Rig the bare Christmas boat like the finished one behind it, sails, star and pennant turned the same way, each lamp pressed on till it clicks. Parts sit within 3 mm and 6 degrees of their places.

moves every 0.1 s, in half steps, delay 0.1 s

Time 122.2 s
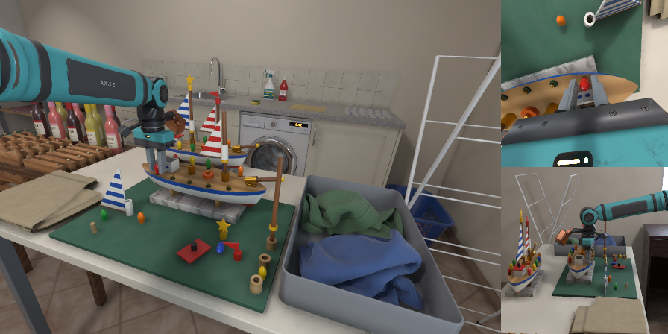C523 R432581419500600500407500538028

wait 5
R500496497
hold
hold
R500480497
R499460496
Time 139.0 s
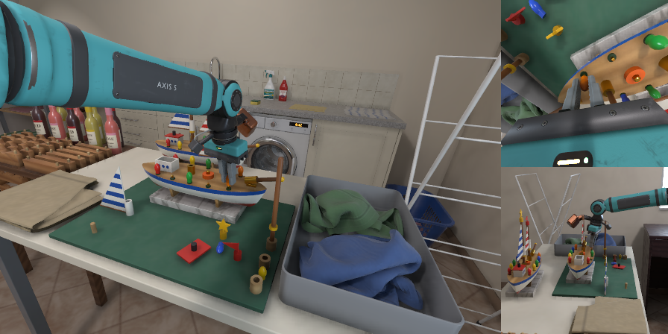C523 R489577400509599515416500554016

R499514498
R499512498
hold
hold
R499500498500500500512
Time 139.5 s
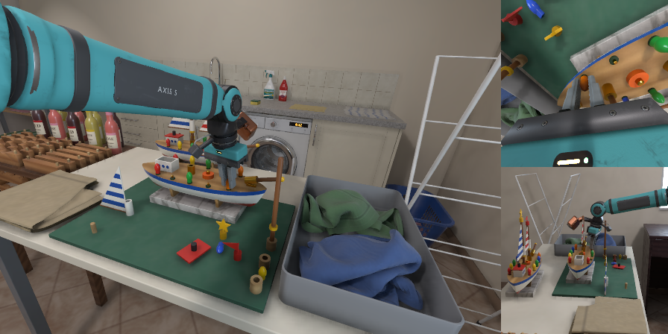C523 R489580400509598515416500554016

R499498498
hold
hold
hold
hold
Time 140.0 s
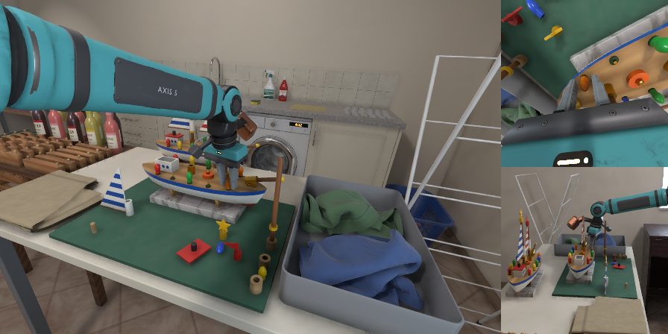C523 R489580400509598515416500554028

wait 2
R498484497
R498466497
R497440492
R502424486498498501500
R515408474495494504500
R532402462494492505500
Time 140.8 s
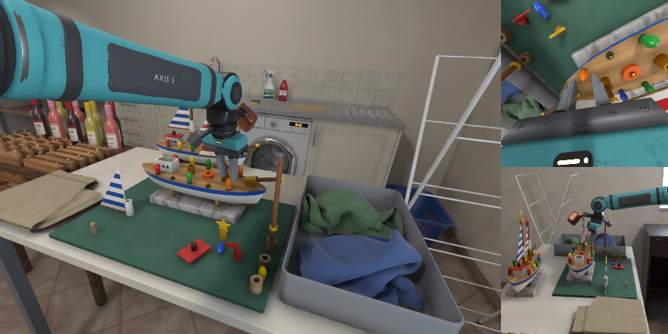C523 R489571399509599514415500553028

R545404450491490504500
R556410441491488504500
R564420435489488505500
R571428431489488505500
R574436428489488505500
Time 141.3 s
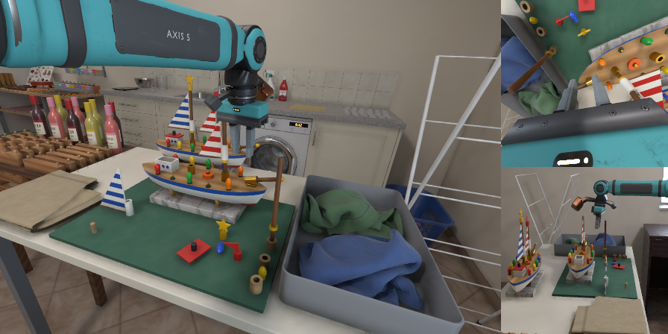C523 R500550387504600509411500546028

R576444427489488505500
R570462434491492504500
R560480443491494502500
R537500463
R519514481497498500500
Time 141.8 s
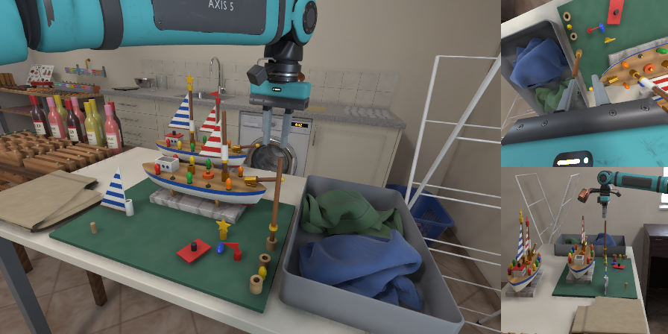C523 R517540372500600501408499539028

R504516495
R499512498
hold
hold
hold
